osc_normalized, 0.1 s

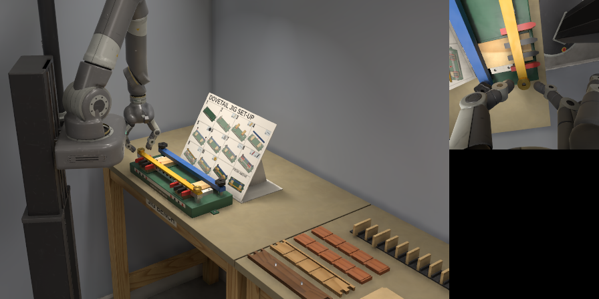R 203 323 111, 0 0 -100, -96 -27 0, 39, tips 0 -32 175, 30 124 158, 0 30 178, -30 122 159. Base. Camera 299 -1865 1053, 9 91 -40, 99 -10 0

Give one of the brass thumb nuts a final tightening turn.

[0.001, -0.001, -0.005, 0.001, -0.001, 0.315, 0.49, 0.000, 0.000, 0.000, 0.000, 0.000, 0.000, 0.000, 0.000, 0.000, 0.000, 0.007, -0.008, 0.000, 0.000, 0.000]
